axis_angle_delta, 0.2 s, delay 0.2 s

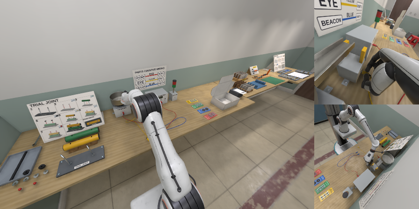R 808 -98 38, 35 1 -94, 1 -100 0, 0, tips 24 52 154, 27 79 156, 9 64 89, -14 62 79, -31 59 72. Base. Camera 20 118 707, 71 -35 -60, -44 -90 0

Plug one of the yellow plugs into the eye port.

position: 0.3 0.0 0.0; thumb: 0.4 1.7 -0.8; index: 0.2 -1.6 -0.9; middle: 0.0 -0.1 0.1; ring: 0.0 0.0 0.0; little: 0.1 0.0 0.0
base: 0.0 0.0 0.0
